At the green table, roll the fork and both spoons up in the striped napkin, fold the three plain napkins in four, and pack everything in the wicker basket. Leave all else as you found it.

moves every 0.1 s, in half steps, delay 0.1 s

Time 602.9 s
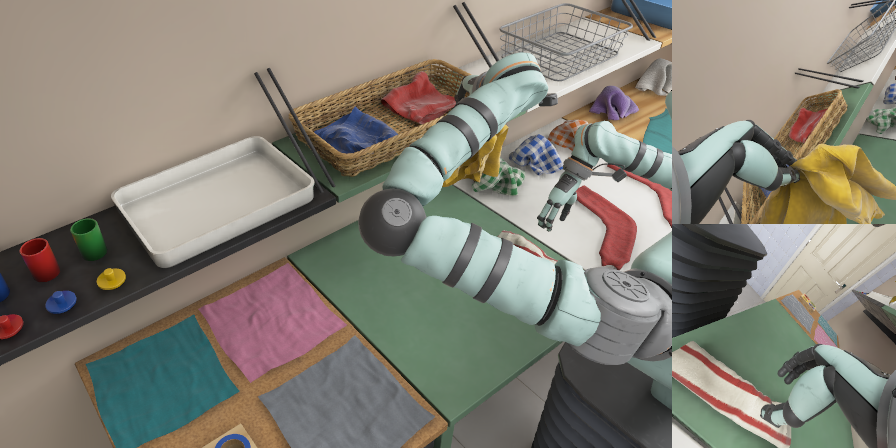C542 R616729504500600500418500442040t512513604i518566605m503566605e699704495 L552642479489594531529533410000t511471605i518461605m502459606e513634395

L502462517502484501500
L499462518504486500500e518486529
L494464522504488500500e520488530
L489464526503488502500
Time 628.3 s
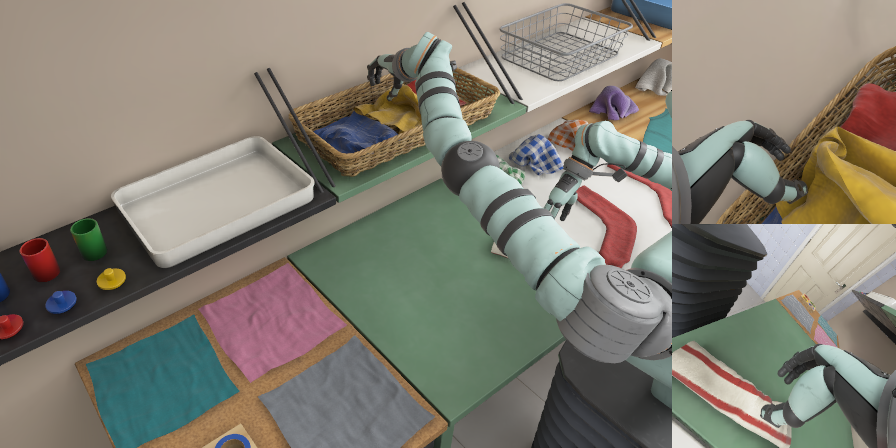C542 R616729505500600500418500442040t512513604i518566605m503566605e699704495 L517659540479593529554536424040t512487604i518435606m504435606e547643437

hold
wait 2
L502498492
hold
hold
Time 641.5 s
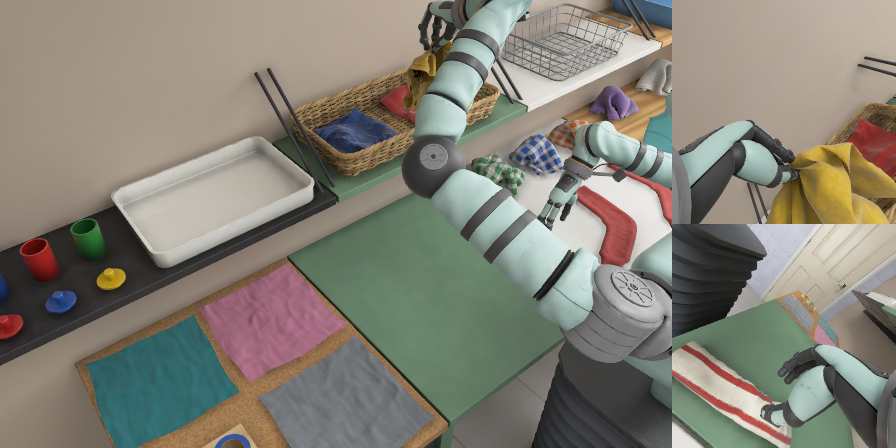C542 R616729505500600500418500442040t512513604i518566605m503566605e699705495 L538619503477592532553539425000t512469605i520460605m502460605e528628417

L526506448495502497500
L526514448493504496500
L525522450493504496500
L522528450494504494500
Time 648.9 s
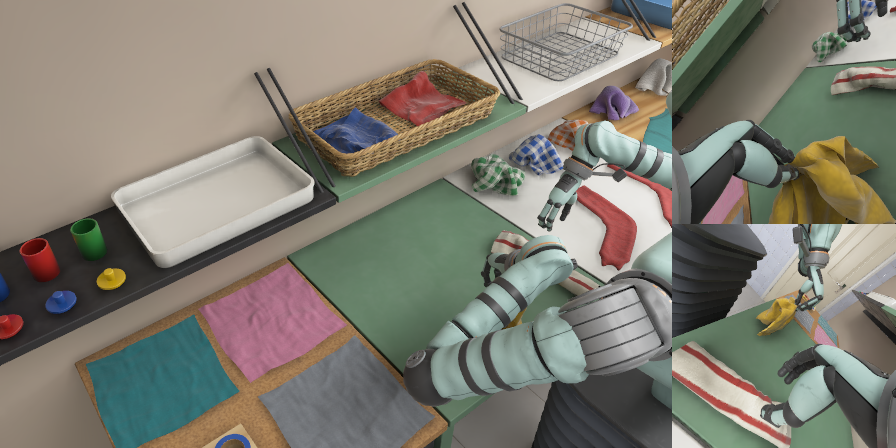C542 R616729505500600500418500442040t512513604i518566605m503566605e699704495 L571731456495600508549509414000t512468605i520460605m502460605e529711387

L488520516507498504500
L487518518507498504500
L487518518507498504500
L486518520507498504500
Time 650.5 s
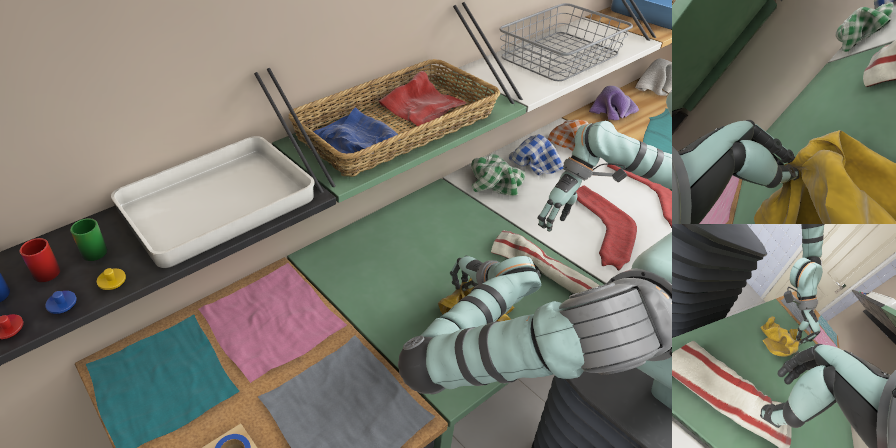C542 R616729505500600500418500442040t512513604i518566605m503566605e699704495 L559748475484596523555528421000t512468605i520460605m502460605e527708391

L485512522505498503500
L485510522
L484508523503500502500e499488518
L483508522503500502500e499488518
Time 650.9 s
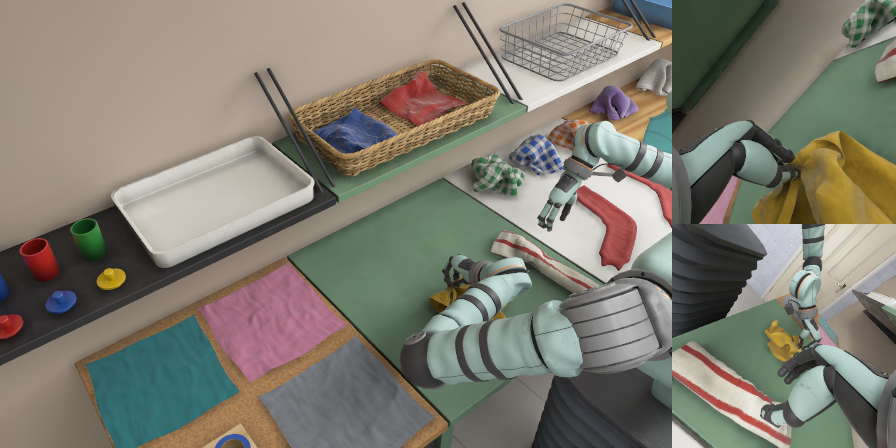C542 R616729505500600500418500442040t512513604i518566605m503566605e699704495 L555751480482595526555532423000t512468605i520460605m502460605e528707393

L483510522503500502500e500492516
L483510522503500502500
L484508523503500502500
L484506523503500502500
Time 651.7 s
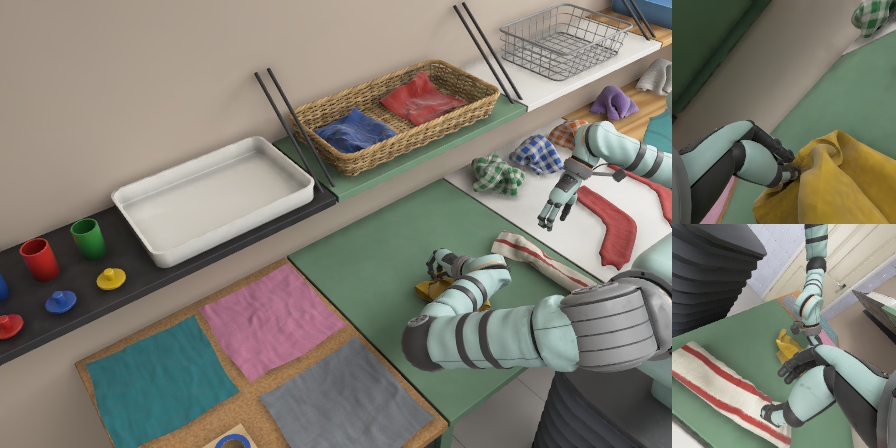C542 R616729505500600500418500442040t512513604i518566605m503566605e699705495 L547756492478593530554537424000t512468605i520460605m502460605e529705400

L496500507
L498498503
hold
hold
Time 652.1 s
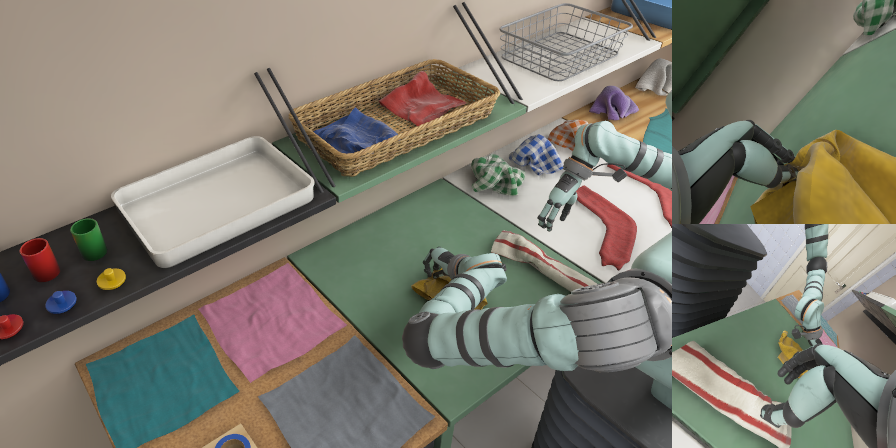C542 R616729505500600500418500442040t512513604i518566605m503566605e699705495 L546757494478593530554537424000t512468605i520460605m502460605e530705401

hold
Lt503483494i496509496m502504498
L498498499498500499500t502495497i498499499m501495499
L497498501497500498500t501509500i500486501m501483501
L497498501497500498500t502514500i500481501m500484500e497488510
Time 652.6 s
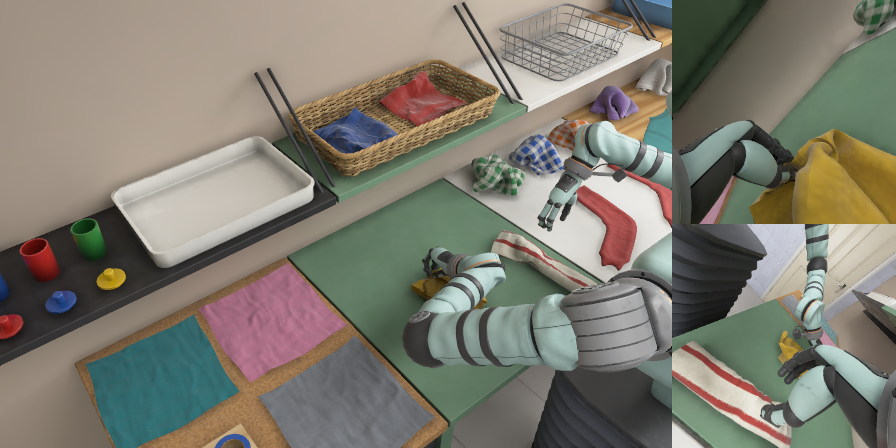C542 R616729505500600500418500442040t512513604i518566605m503566605e699705495 L546757494479593529554536424000t511468604i518457605m503457605e530704401

Lt501516500i499481499m501484500
L501496498t500509500i499490499m501492499
Lt500503500
Li500500501m500499500
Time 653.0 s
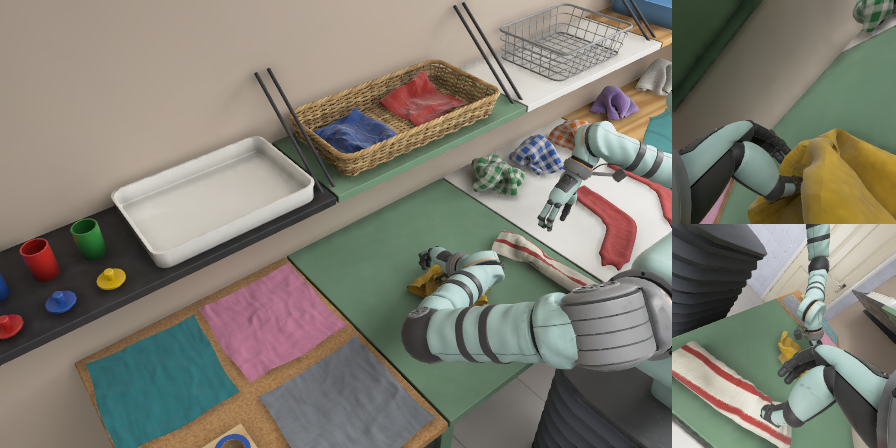C542 R616729505500600500418500442040t512513604i518566605m503566605e699704495 L546757494480594528554535424031t513482605i518439605m504439605e529703402

Li500501500
Li500501500
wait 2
L499488497499502497500
L498478499498504496500
L498466499495506497500
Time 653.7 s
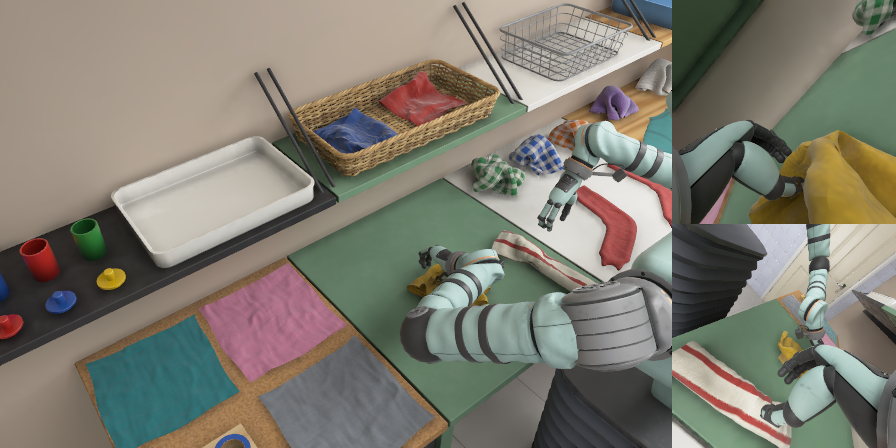C542 R616729505500600500418500442040t512513604i518566605m503566605e699704495 L546756494481594528554534423030t513482605i518440605m503439605e529703402

L498456499493510496500
L497454498491514495500
L496458495489518496500
L495462488489524496500
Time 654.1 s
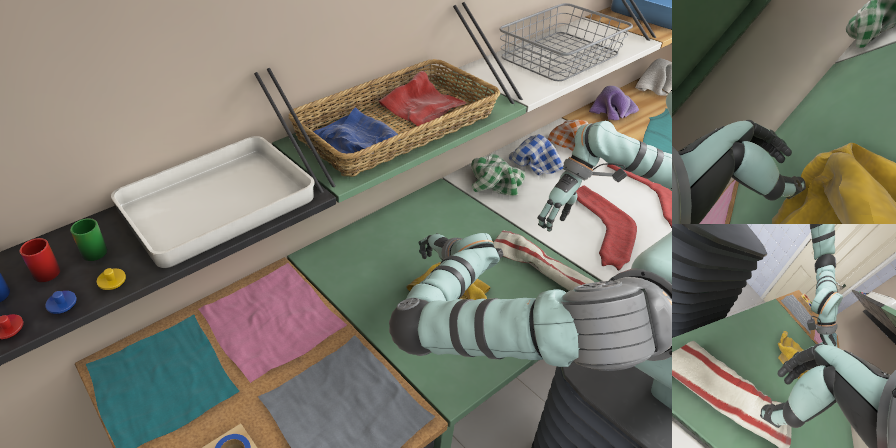C542 R616729505500600500418500442040t512513604i518566605m503566605e699704495 L545747494486596523548527416030t513482605i518440605m503439605e524697402

L491466479491526495500e463446483
L486470471491526495500
L485474466490526497500
L486478464490526497500
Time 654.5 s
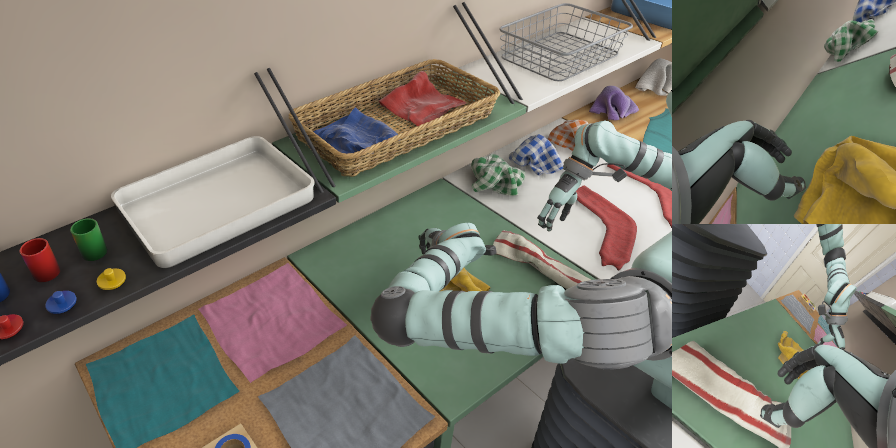C542 R616729505500600500418500442040t512513604i518566605m503566605e699704495 L543741489493598518531519407030t513482605i518440605m503439605e516686398

L487482462490526497500
L487488462490526497500
L488492465490526497500
L489494466491526499500
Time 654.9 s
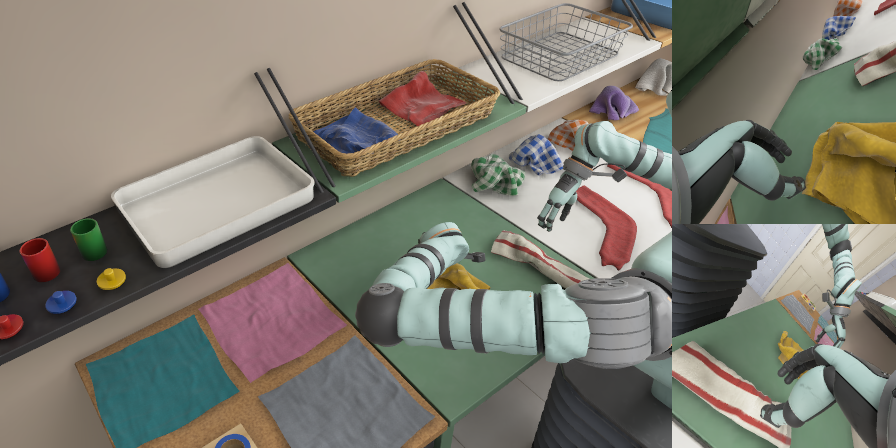C542 R616729505500600500418500442040t512513604i518566605m503566605e699704495 L540738481498599512512512401030t513482605i518440605m503439605e510676391

L492496465491526499500
L495498465493528500500
L496500463493528500500
L498500464493528500500
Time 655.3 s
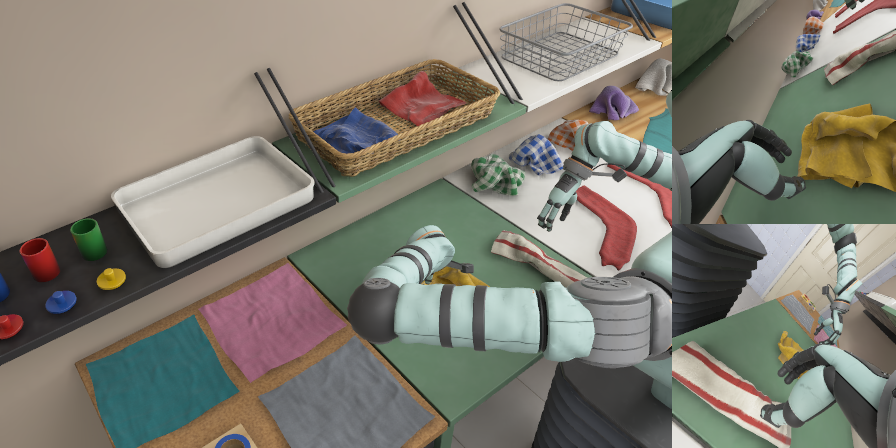C542 R616729505500600500418500442040t512513604i518566605m503566605e699704495 L539738473500600506489506401030t513482605i518440605m503439605e507666385

L498500464493526500500
L498500467493524500500
L499500469495520501500
L500500477497514501500
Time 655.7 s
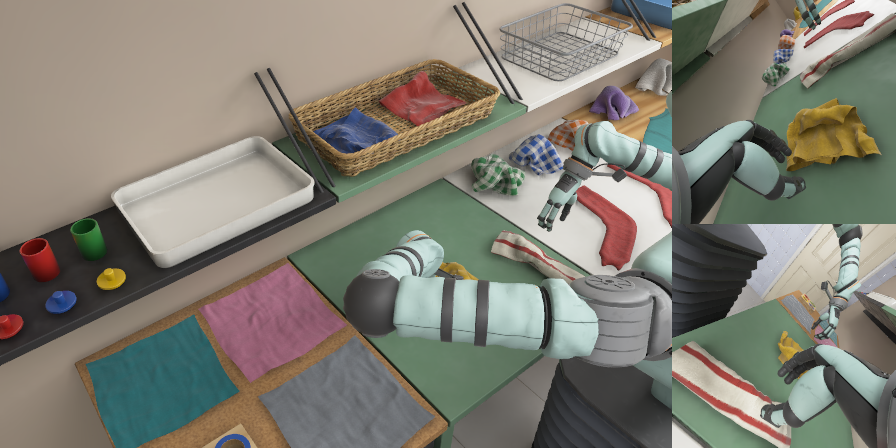C542 R616729504500600500418500442040t512513604i518566605m503566605e699704495 L538738466500600502472502404030t513482605i518440605m503439605e506661384

L501500487498510499500
L501498494e501488510
L502498497e501492510
Le501500505
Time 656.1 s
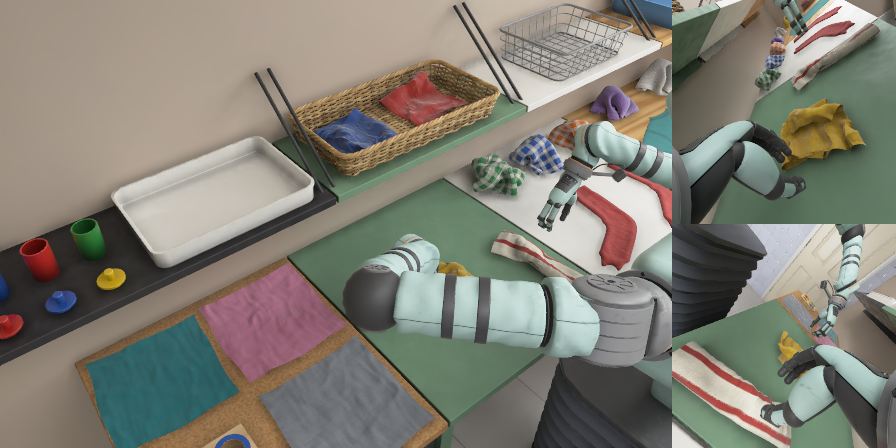C542 R616730504500600500418500442040t512513604i518566605m503566605e699705495 L538739464500600501467501406030t513482605i518440605m503439605e506658383

hold
hold
hold
hold
L505498499499496502500t500505500i500494500m500495500
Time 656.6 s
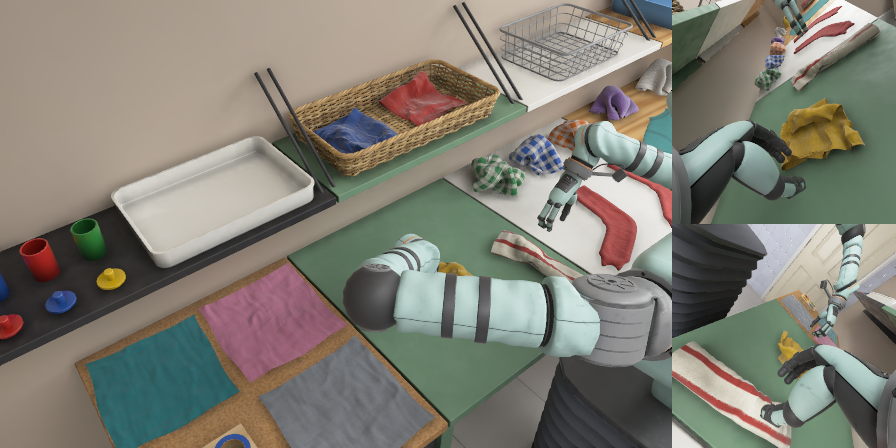C542 R616729504500600500418500442040t512513604i518566605m503566605e699704495 L538739464500600501467501406030t513482605i518440605m503439605e506658383

L510500499497492501500t500510500i500490500m500490500
L517502498497484501500
L523504497497476501500
L526506499497472501500
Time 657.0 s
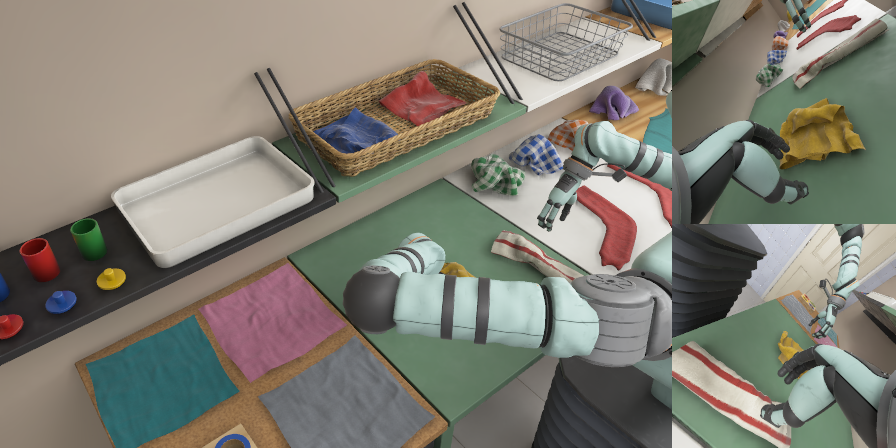C542 R616729505500600500418500442040t512513604i518566605m503566605e699704495 L541740464500600498476498403048t513491605i518431605m503430605e506662383

L530510501497468501500
L528512500497466501500
L527512502498466499500
L525514501498466499500
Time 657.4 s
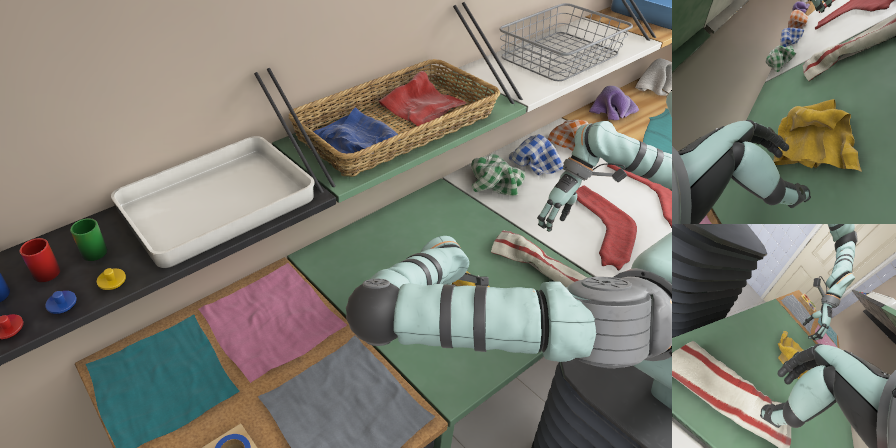C542 R616729504500600500418500442040t512513604i518566605m503566605e699704495 L546742464500600496497496400050t513492605i518430605m503429605e507668385

L522516501497464501500
L521516503496464500500
L522518501496466500500
L520520502496466500500
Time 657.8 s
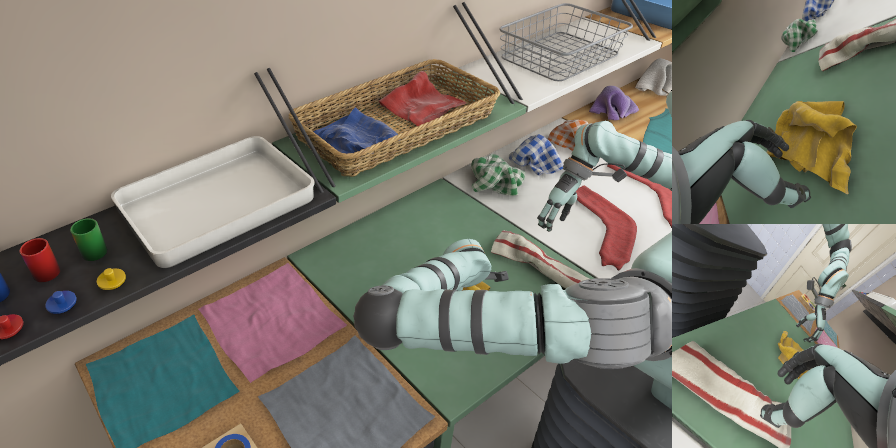C542 R616729504500600500418500442040t512513604i518566605m503566605e699704495 L551746464502600494523494403050t513492605i518430605m503429605e510676390

L517524503497468498500
L512528503497474498500e517526526
L509530501497482498500
L504526500498490499500
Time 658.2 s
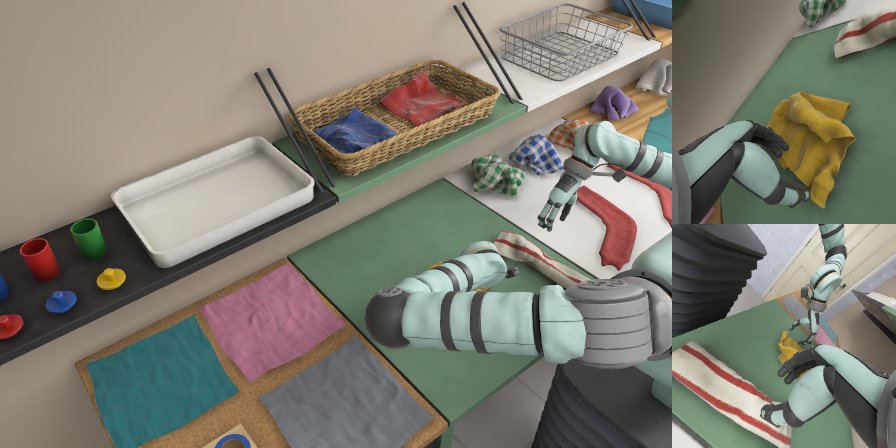C542 R616729505500600500418500442040t512513604i518566605m503566605e699704495 L554752465505600491545490411050t513492605i518430605m503429605e514683396

L503520499
L502510497
hold
hold
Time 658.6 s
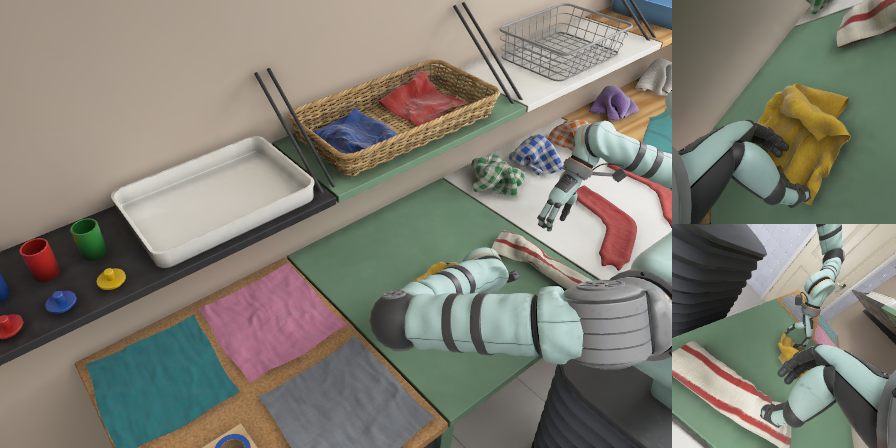C542 R616729505500600500418500442040t512513604i518566605m503566605e699705495 L555757466506599491549489414050t513492605i518430605m503429605e516687397

hold
hold
L500498500
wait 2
L500498500
L499500497
L500502496
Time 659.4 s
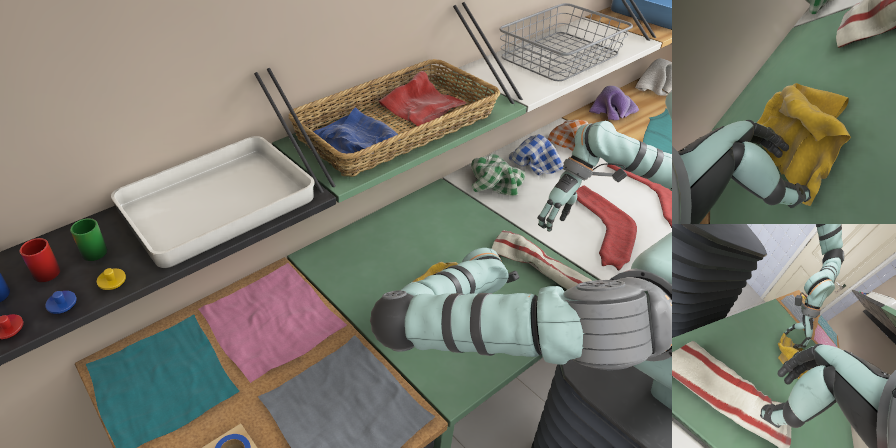C542 R616729505500600500418500442040t512513604i518566605m503566605e699705495 L555757466506599491549489414050t513492605i518430605m503429605e516687397

L502502497
L503500495
L504498493
L505496491
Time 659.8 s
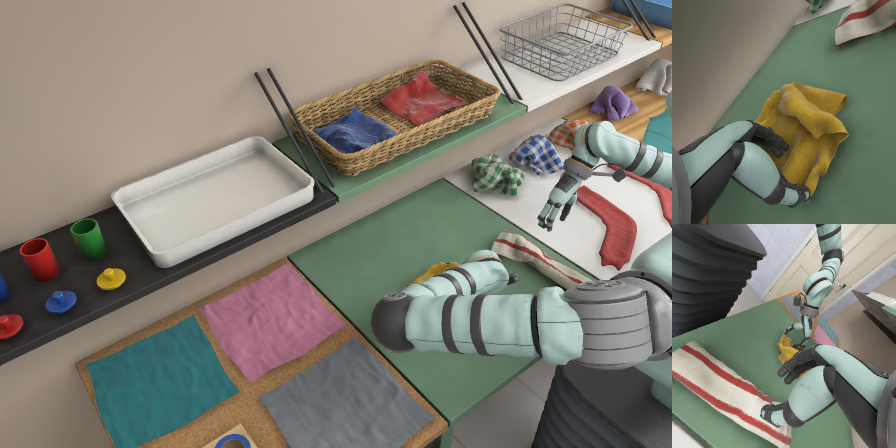C542 R616729505500600500418500442040t512513604i518566605m503566605e699705495 L555758465506599491549489414050t513492605i518430605m503429605e516687397

L506498490
L507498488
L507498488
L507496488
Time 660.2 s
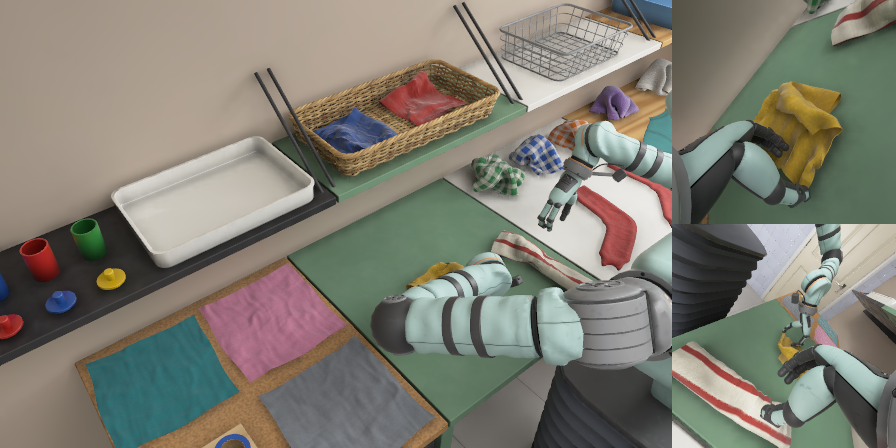C542 R616729505500600500418500442040t512513604i518566605m503566605e699705495 L557758463506599491549489414050t513492605i518430605m503429605e516688396

L507496488
L505498491
L504498493
hold
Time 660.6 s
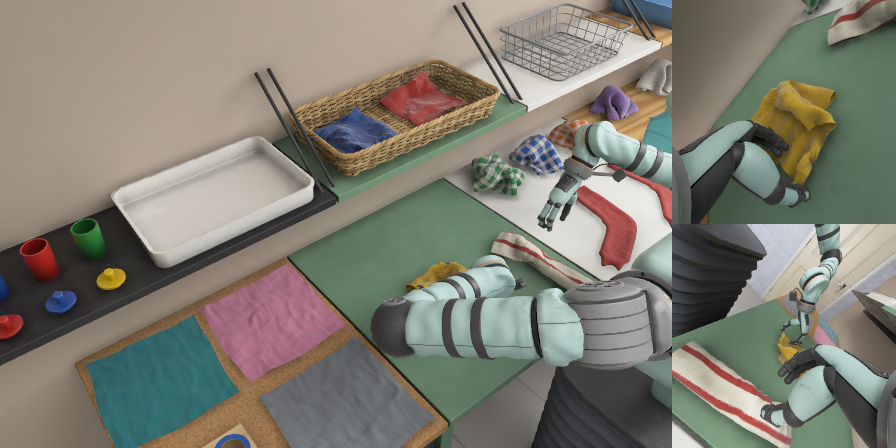C542 R616729505500600500418500442040t512513604i518566605m503566605e699705495 L558758461506599491549489414050t513492605i518430605m503429605e516689395

hold
hold
R495498497t500506500i500495500m500494500
R487496499t500512500i500489500m500489500
R477496500499502502500t500512500i500489500m500488500
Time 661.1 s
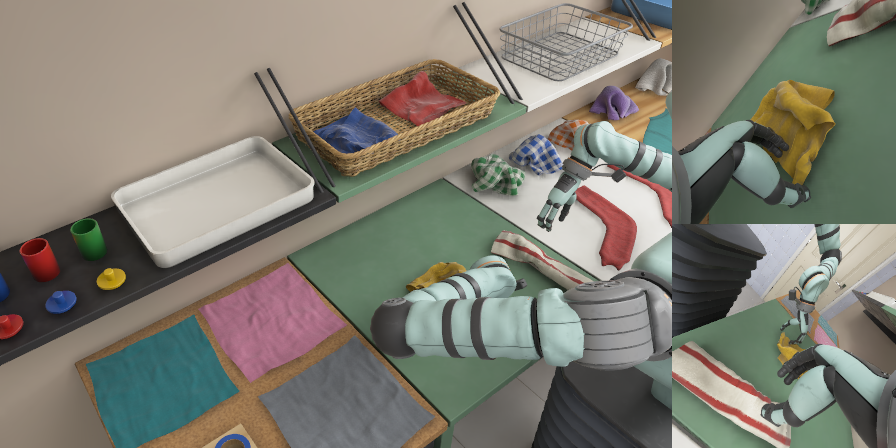C542 R615730505500600500418500442035t513516604i518563605m503563605e698705495 L558758461506599491549489414050t513492605i518430605m503429605e516689395

R466498499499504502500t500504500i500494501m500498500
R457498498499504502500t501504499i499498500m500498499
R452496500498504503500t501500500i500499500m500497500
R450496499500504504500i500498500m500499500
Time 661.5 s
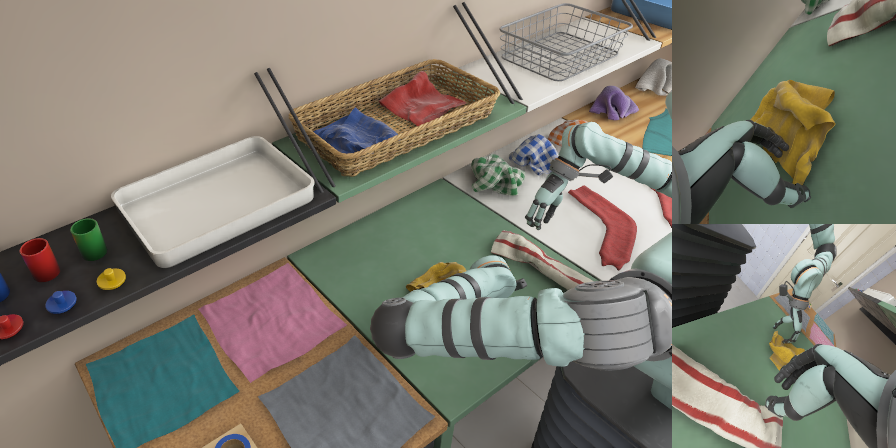C542 R605730505498600498417498445017t513525604i518555605m503555605e690706497 L558758461506599491549489414050t513492605i518430605m503429605e516689395

R451498497501504503500t500506498i500494498m500498499
R451496497499506502500t499502500i500497500m500498500
R451496497498506503500t500504499i500498499
R452498495500504504500t500498501i500501501m500499501e453508494
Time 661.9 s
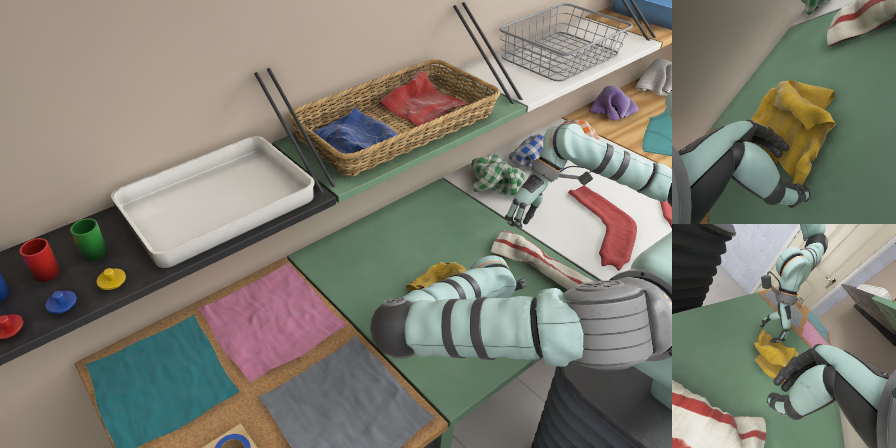C542 R594730505496600498415496448012t513528604i518551605m503553605e680706497 L558758461506599491549489414050t513492605i518430605m503429605e516689395

R453498494500504504500t500501500i500499500m500499500e454508492
R453496494500504504500t501507498i500495499m500498499e455504495
R453498494499504502500t500501500i500499500m500499500
R452498491499504502500t500505499i500497499m500497499
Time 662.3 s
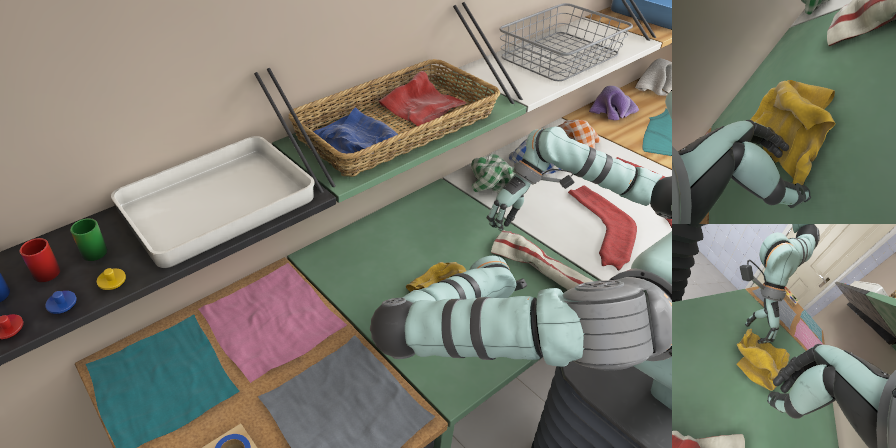C542 R583730504494600497414493450006t514531603i518548604m503551605e670707496 L558758461506599491549489414050t513492605i518430605m503429605e516689395

R452500491501504503500t499496502i500503501m500501501
R453500489501504503500m500501500
R453502489
R451506488499502502500t500498500
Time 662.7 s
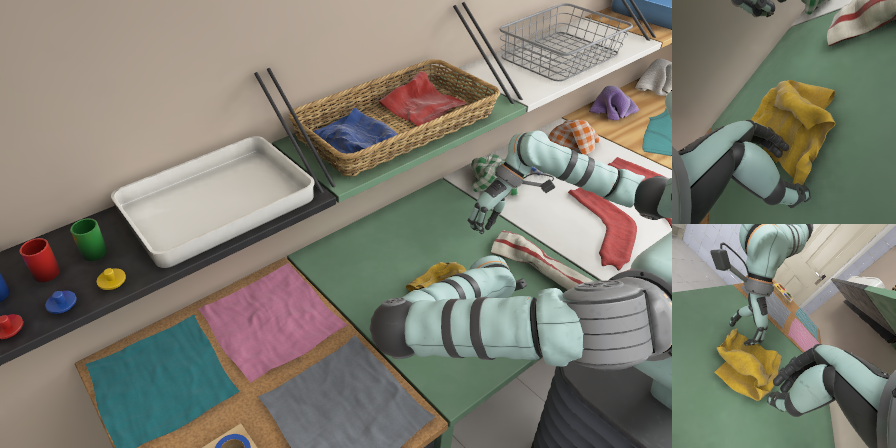C542 R572731502493600496412492452011t513528605i518551605m503551605e661706495 L558758461506599491549489414050t513492605i518430605m503429605e516689395

R451506488501504503500
R452508486501504503500
R452508486
R453510485501502503500
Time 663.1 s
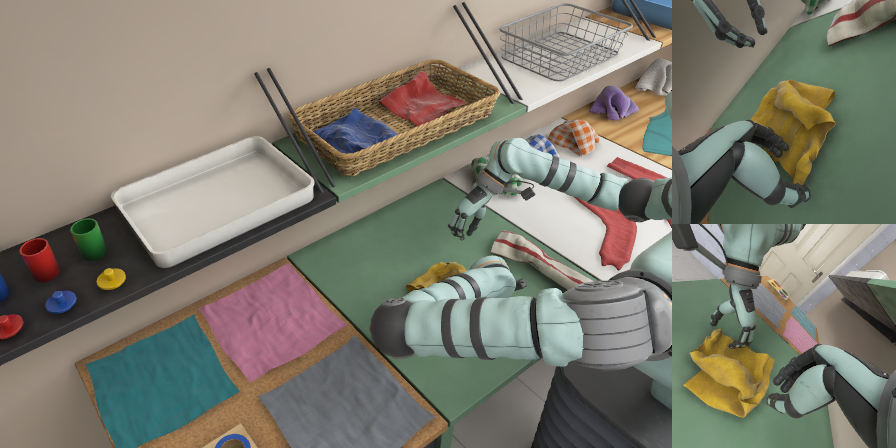C542 R562733500492600496412491454012t513527604i518551605m503552605e654706493 L558758461506599491549489414050t513492605i518430605m503429605e516689395

R455512486501504503500
R458514485499504502500
R459514483
R459516483501502503500e467484490
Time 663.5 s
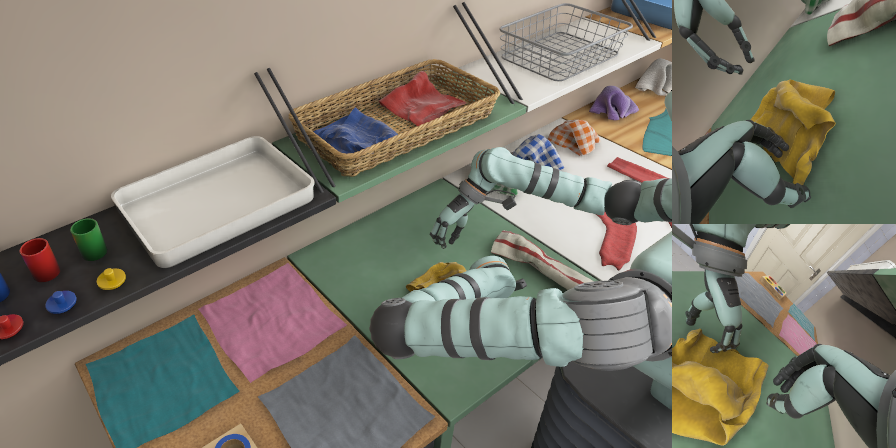C542 R551737496492600495411490456012t513527604i518551605m503552605e643704488 L558758461506599491549489414050t513492605i518430605m503429605e516689395

R462516482501504503500
R468520484
R470524485500498500500
R474524485500496500500
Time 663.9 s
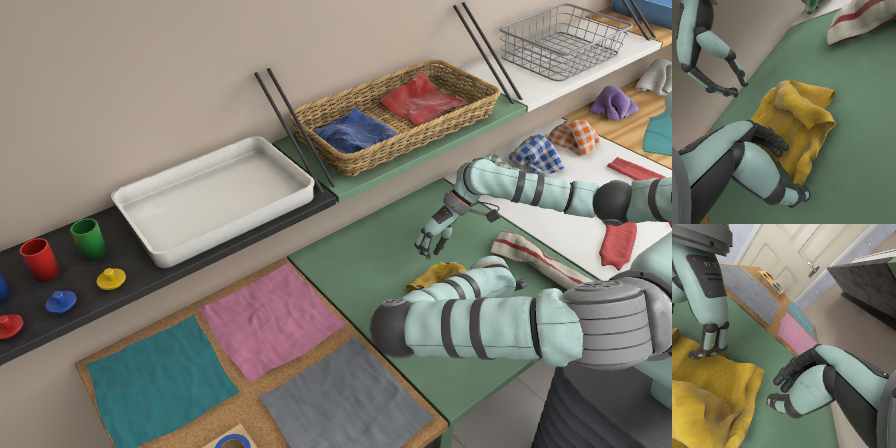C542 R542743493491599495411490456012t513527604i518551605m503552605e635701485 L558758461506599491549489414050t513492605i518430605m503429605e516689395

R478522485501496503500
R487518490
R492510493502498501500
hold
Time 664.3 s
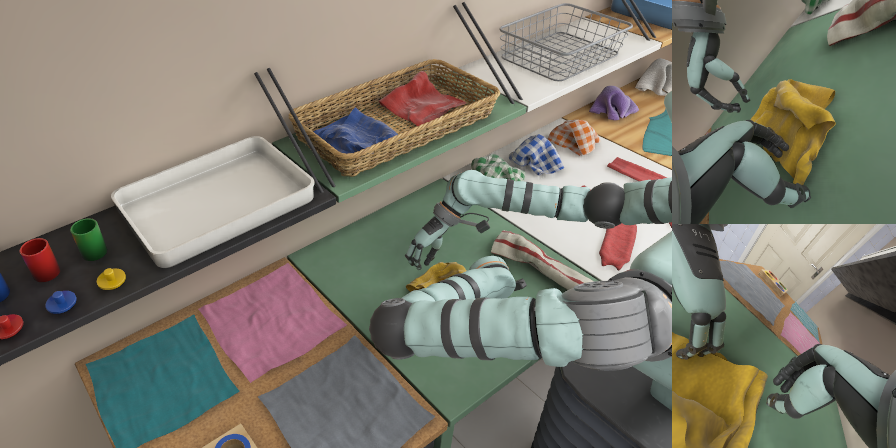C542 R538747491490599496412489454012t513527604i518551605m503552605e630700481 L558758461506599491549489414050t513492605i518430605m503429605e516689395

R502496497500500500500
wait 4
R504496500
R507496500
hold
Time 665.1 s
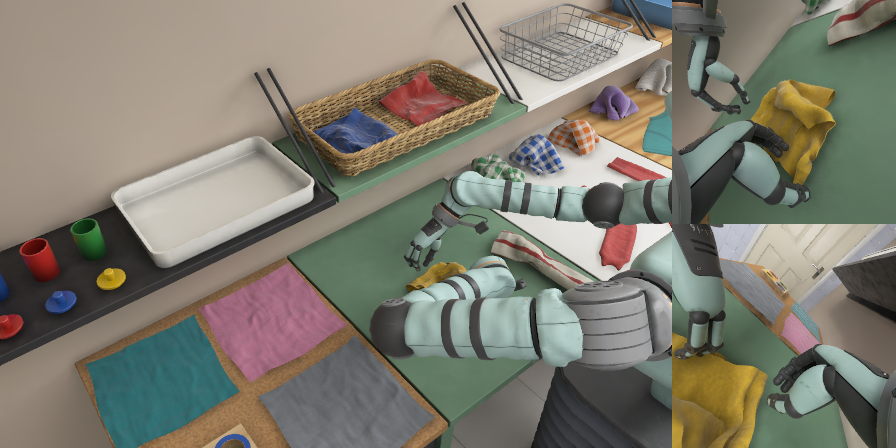C542 R538747491490599495412489454012t513527604i518551605m503552605e631700481 L558758461506599491549489414050t513492605i518430605m503429605e516689395

hold
R503496499
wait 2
R502500497499500502500
R500506493498500503500
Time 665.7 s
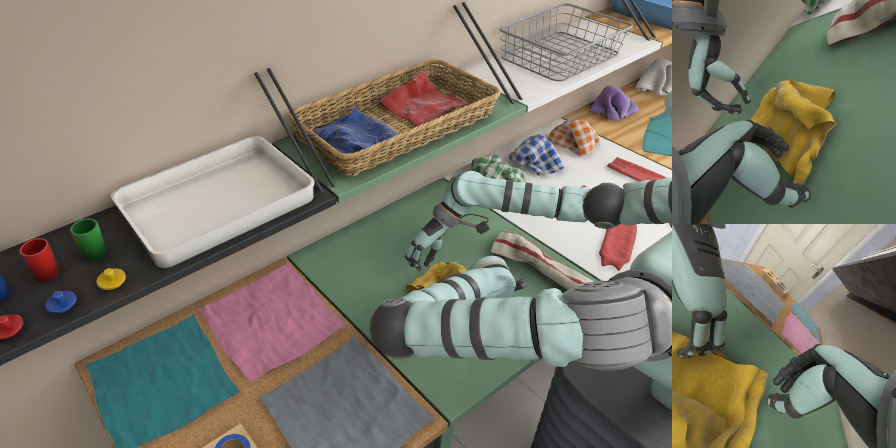C542 R539747491490599495412489454012t513527604i518551605m503552605e631700481 L558758461506599491549489414050t513492605i518430605m503429605e516689395

R499510490498500503500
R500514488497500505500
R501516491499500506500
R501516494499500506500
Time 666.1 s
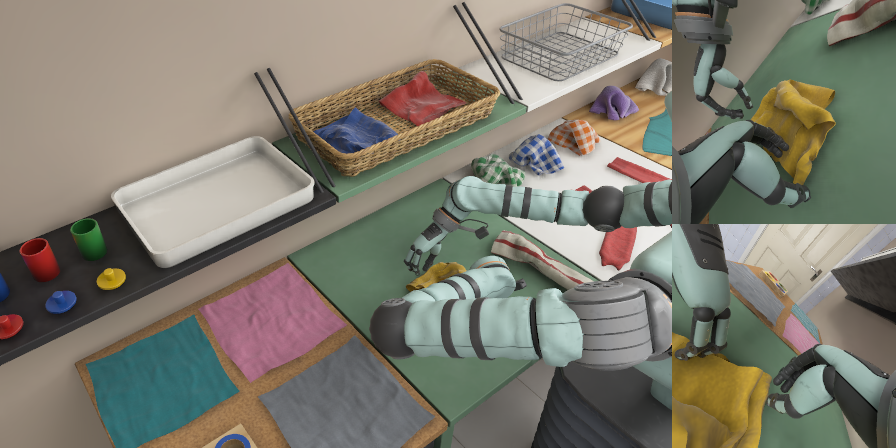C542 R538750489488599494412486454012t513527604i518551605m503552605e630701480 L558758461506599491549489414050t513492605i518430605m503429605e516689395

R503518495497500505500
R504518498
R503516499
R503512499
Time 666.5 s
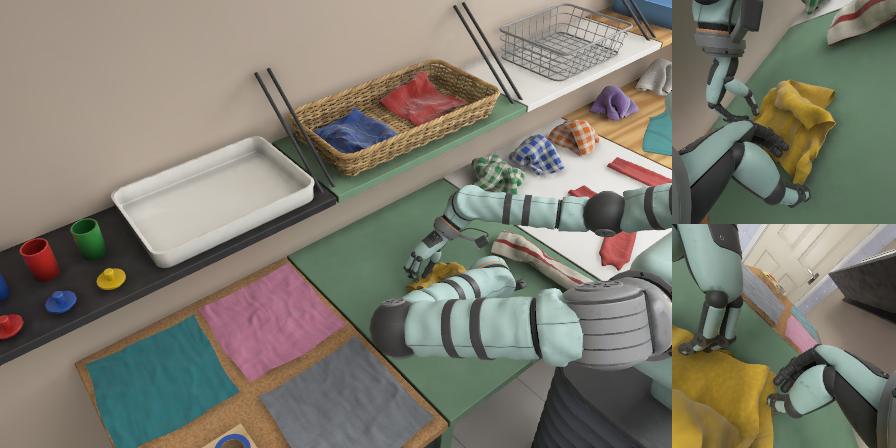C542 R538756488484598492413482455012t513527604i518551605m503552605e630702478 L558758461506599491549489414050t513492605i518430605m503429605e516689395

R504508498
R504502498
R503498499
hold
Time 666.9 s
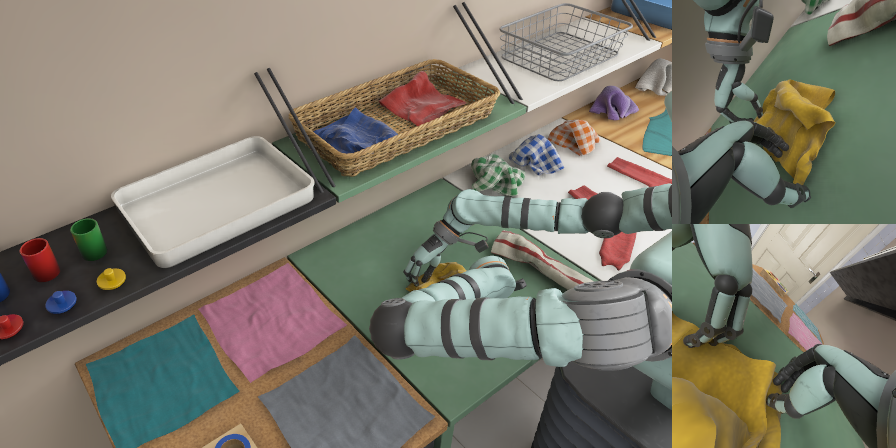C542 R538758488484598492413483455012t513527604i518551605m503552605e629702477 L558758461506599491549489414050t513492605i518430605m503429605e516689395

hold
hold
R504498498
R504500498
R504500498
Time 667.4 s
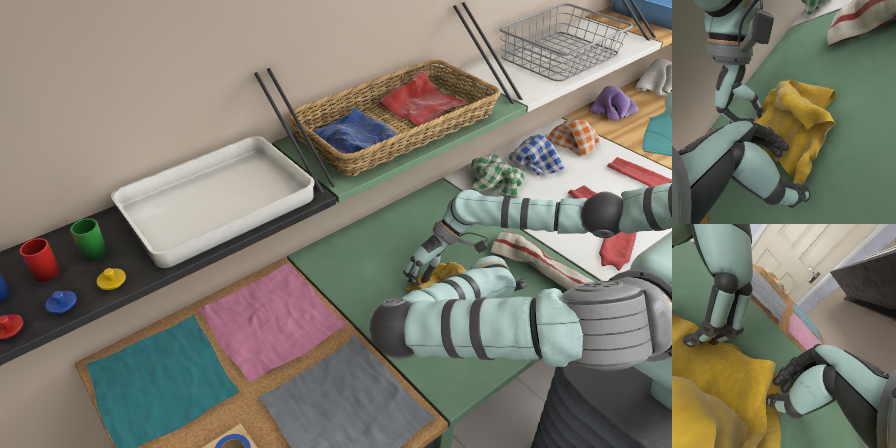C542 R537758488484598492413483455012t513527604i518551605m503552605e629702477 L558758461506599491549489414050t513492605i518430605m503429605e516689395

R503500499
R503500499
R503500499
R504500498
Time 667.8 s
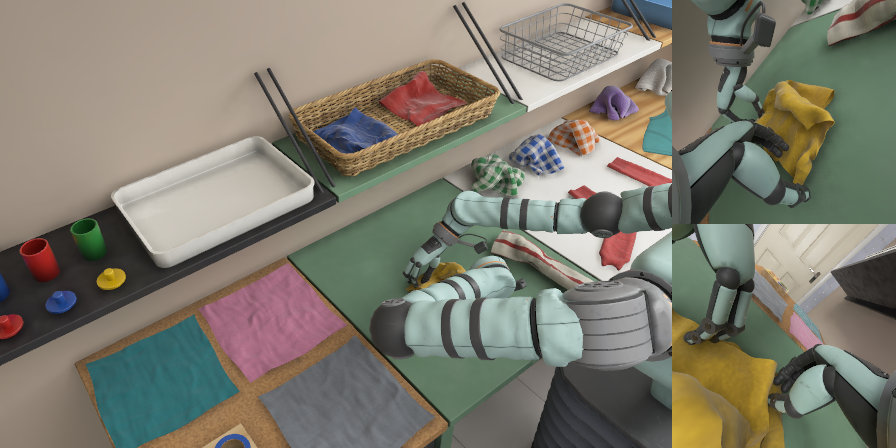C542 R537759488484598492413483455012t513527604i518551605m503552605e628702476 L558758461506599491549489414050t513492605i518430605m503429605e516689395

R504500498
hold
Rt500499501
hold
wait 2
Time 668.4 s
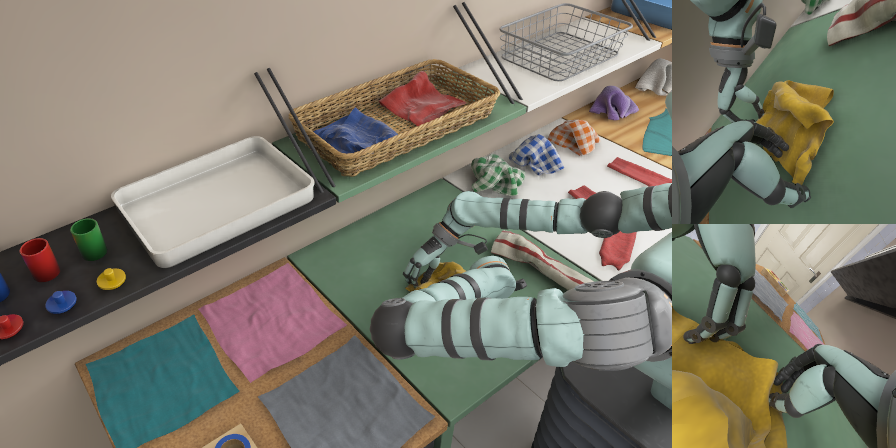C542 R537759488484598492412483455011t513528605i518551605m503552605e628701476 L558758461506599491549489414050t513492605i518430605m503429605e516689395

R504500498 L503498499
Rt500498500 L503500499
L502502497
hold
L505498496
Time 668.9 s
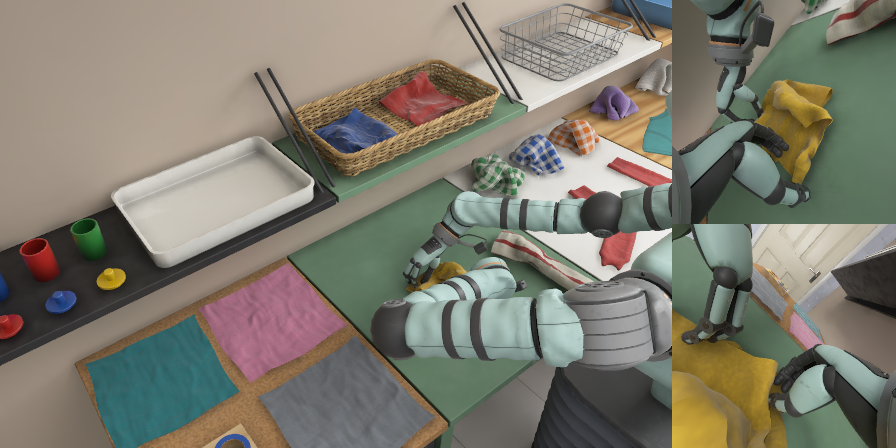C542 R537759488484598492412483455011t512528604i518551605m503552605e628701476 L558759461506599491549489414050t513492605i518430605m503429605e516689395

L506498494
L506498494
Rt501497501 L505498496
L506498494m500501500
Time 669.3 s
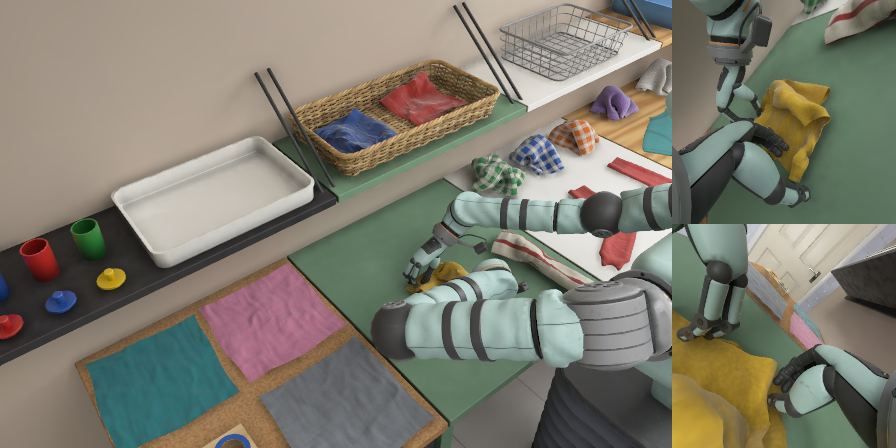C542 R537759488484598492412483455011t512528604i518551605m503552605e628701476 L559759460506599491549489414050t513492605i518430605m503429605e516689394

L506498494
L504498493
L507498492
L507498492
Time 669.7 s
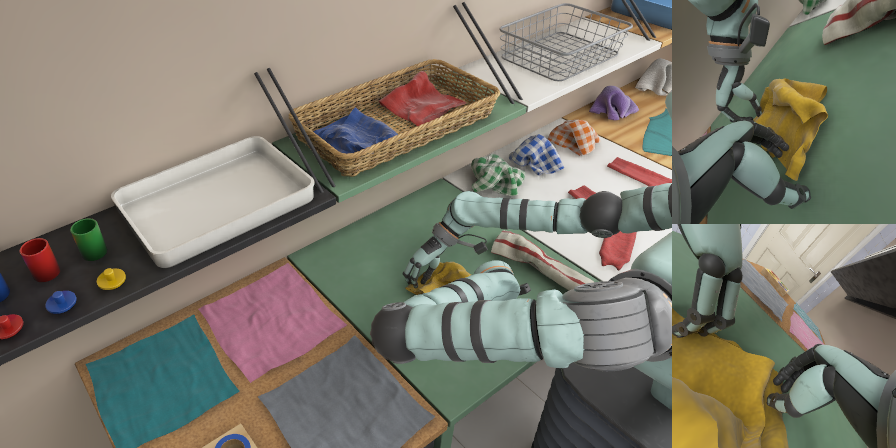C542 R537759488484598492412483455012t513527604i518551605m503552605e628701476 L559759458506599491549489413050t513492605i518430605m503429605e516690394

R504502498 L508498491
L506498490
R504500498 L505498491
L507498492m500500501
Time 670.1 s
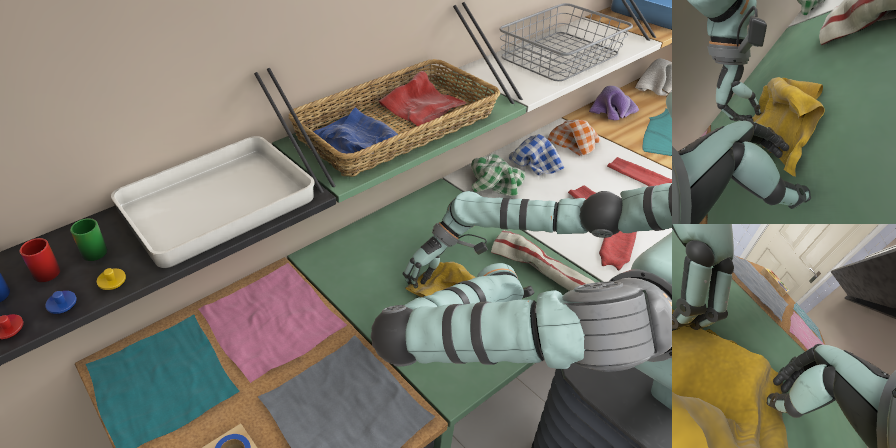C542 R537759488484598492412483455012t513527605i518551605m503552605e627701476 L561759456506599491549489413050t513492605i518430605m503429605e516691393

hold
L505498496
L502498497m500501500
L501498498e499494506
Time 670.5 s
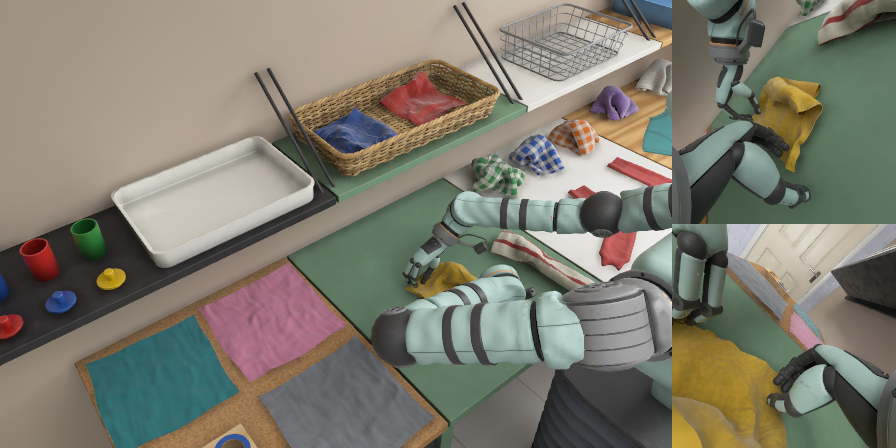C542 R537759488484598492412483455012t513527605i518551605m503552605e627701476 L561759456506599491549490414051t513492605i518430605m503429606e516691392

hold
hold
L501500498506500506500m500501500
L502502497512500507500
